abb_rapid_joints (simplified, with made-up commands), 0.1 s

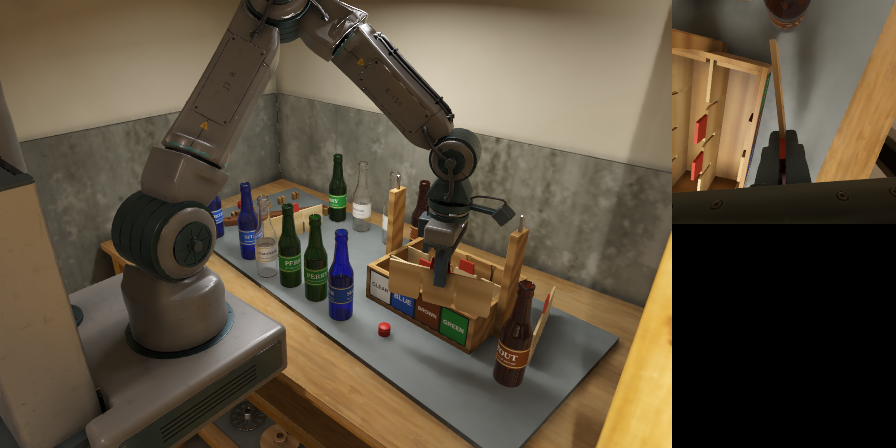R joints -7 35 -55 117 39 49 4, 415 -257 1021, 1 0 -100, -97 -26 -1, 3. Torso joints 605. Base. Camera -243 -594 1477, 67 59 -44, 66 -75 0
MoveAbsJ [-7.2,34.9,-55.1,117.0,39.3,48.6,4.1], v10, fine, tool0;
g_MoveTo 3.2;
Set_torso [604.5];
Set_base [0.0,0.0,0.0];

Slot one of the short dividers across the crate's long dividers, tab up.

MoveAbsJ [-10.3,32.7,-51.0,112.9,33.6,50.4,-3.9], v300, fine, tool0;
g_MoveTo 0.3;
